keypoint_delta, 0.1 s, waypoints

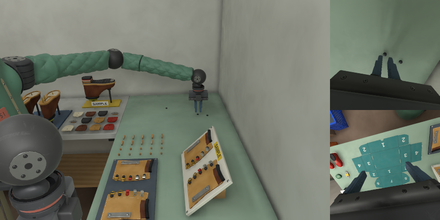R -183 383 272, 0 100 0, 1 0 100, 110. L 170 672 1398, 1 100 0, 100 -1 -9, 16. Base. Camera 707, -2 43 90, 100 4 0

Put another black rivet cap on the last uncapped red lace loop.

R500500500500500500500500500 L498506501 B500500500
